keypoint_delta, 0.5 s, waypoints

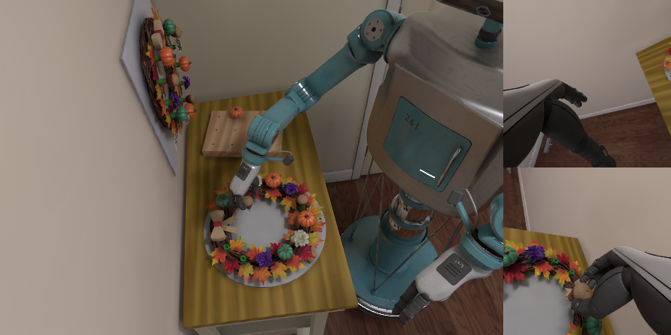R -101 864 548, 0 100 1, -71 1 -70, 28, tips 15 24 124, 21 67 125, 4 67 125. L 245 689 213, 0 100 0, 83 0 56, 96, tips 15 12 123, 21 -106 124, 4 -106 125. Base. Camera 1046, -8 79 61, 99 10 0

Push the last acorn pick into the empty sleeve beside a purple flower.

R478504393483500491515500503t501506499i500496499m500498499 L500500500500500500500500500 B500500500
